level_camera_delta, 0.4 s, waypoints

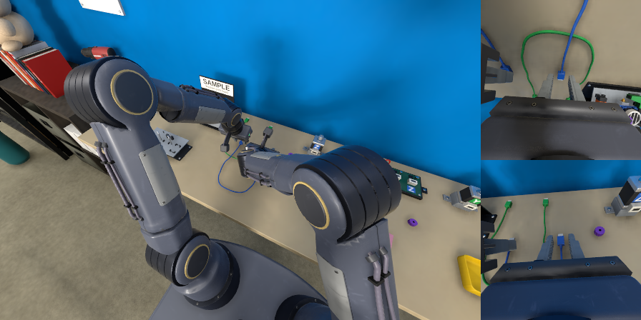R 108 545 480, 36 57 74, 90 0 -43, 30. L 0 546 532, 18 91 38, -91 0 41, 30. Base. Camera 1459, 0 79 62, 100 0 0

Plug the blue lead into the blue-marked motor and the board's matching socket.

R501519507500501500500 L503519510501504500500 B500500500
